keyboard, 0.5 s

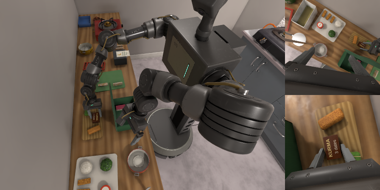R -281 903 461, 7 93 -37, -98 0 -20, 53. L -43 612 245, -33 93 -18, -48 0 88, 110. Base. Camera 931, 3 82 58, 100 -4 0

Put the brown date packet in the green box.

R> x4
